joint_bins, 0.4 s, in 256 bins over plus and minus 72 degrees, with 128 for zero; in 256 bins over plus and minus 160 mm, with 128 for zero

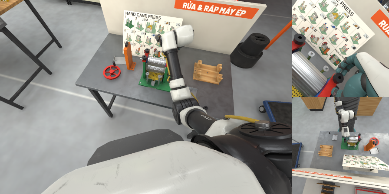R joints 30 7 92 -4 -85 15, 576 -303 216, 0 0 -100, 95 -30 0, 36, tips 14 23 124, 24 72 125, 6 75 127, -10 40 66, -22 39 60. Torso joints 448. Base. Camera 57 -19 733, 47 -12 -88, -25 -97 0

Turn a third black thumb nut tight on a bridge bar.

124 135 134 135 126 129 86 128 128 128 128 126 128 129 128 128 128 128 128 128 128 128 128 128 128 128
